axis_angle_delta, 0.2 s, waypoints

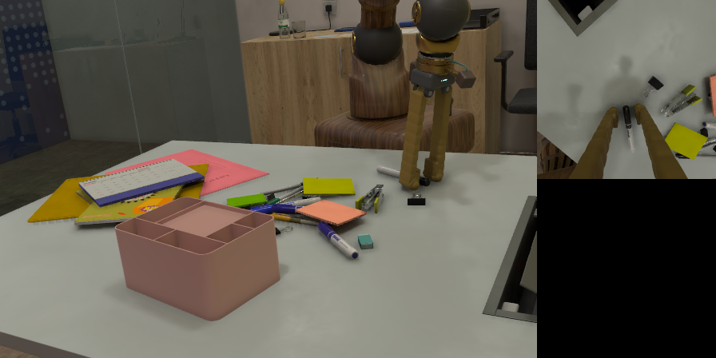R 498 508 23, -2 -18 -98, 99 -14 0, 42. Camera 1446 1223 425, -59 -75 -31, -76 64 -10

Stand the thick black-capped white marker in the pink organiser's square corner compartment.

position: 0.0 0.0 -0.1; rotation: 0.01 -0.15 0.99 0.1; gripper: 3.2
